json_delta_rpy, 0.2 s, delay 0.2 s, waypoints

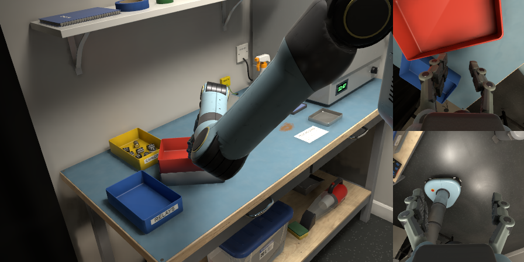R 515 -241 218, 0 0 -100, 0 -100 0, 104. L 409 530 132, 16 25 -95, -29 -91 -29, 40. Camera -562 444 738, 88 8 -47, 5 -100 -8

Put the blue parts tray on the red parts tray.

{"right": {"position": {"x": -0.3, "y": -0.1, "z": -0.4}, "rotation": {"roll": -0.1, "pitch": -0.1, "yaw": 0.0}}, "left": {"position": {"x": -85.1, "y": 54.8, "z": -26.5}, "rotation": {"roll": 1.2, "pitch": 8.7, "yaw": -15.5}}}
